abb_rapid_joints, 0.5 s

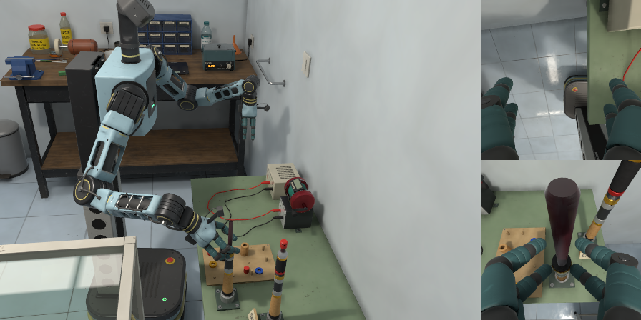R joints -26 31 50 107 70 -68 53, 402 -543 961, 74 8 -67, 11 -99 0, 34, tips 19 -25 131, 19 25 131, -19 20 129, -19 -20 129. L joints 31 24 -18 94 33 -115 110, 497 254 930, 0 0 -100, 0 -100 0, 112, tips 19 66 131, 19 -66 131, -19 -66 131, -19 66 131. Torso joints 760. Base. Camera 357 -1455 1810, 6 85 -52, 100 -4 5
T_ROB_R: MoveAbsJ [-25.9,30.9,50.0,107.3,69.7,-67.8,52.8], vmax, fine, tool0;
T_ROB_R: g_MoveTo 34.0;
T_ROB_R: Set_thumb [18.6,-25.2,131.2];
T_ROB_R: Set_index [18.6,25.0,131.3];
T_ROB_R: Set_middle [-18.6,19.5,128.7];
T_ROB_R: Set_ring [-18.6,-20.0,128.9];
T_ROB_L: MoveAbsJ [30.5,23.8,-18.1,94.0,32.7,-115.4,110.2], vmax, fine, tool0;
T_ROB_L: g_MoveTo 111.7;
T_ROB_L: Set_thumb [18.6,66.1,131.0];
T_ROB_L: Set_index [18.6,-66.1,131.0];
T_ROB_L: Set_middle [-18.6,-66.1,131.0];
T_ROB_L: Set_ring [-18.6,66.1,131.0];
Set_torso [760.0];
Set_base [0.0,0.0,0.0];

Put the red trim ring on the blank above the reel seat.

T_ROB_R: MoveAbsJ [-34.5,32.0,56.2,107.1,81.8,-78.5,36.6], vmax, fine, tool0;
T_ROB_R: g_MoveTo 34.4;
T_ROB_R: Set_thumb [18.6,-25.1,131.2];
T_ROB_R: Set_index [18.6,25.2,131.3];
T_ROB_R: Set_middle [-18.6,25.1,130.6];
T_ROB_R: Set_ring [-18.6,-25.0,130.9];
T_ROB_L: MoveAbsJ [30.6,23.7,-18.1,93.8,32.6,-115.3,110.1], vmax, fine, tool0;
Set_base [0.0,-0.1,0.0];
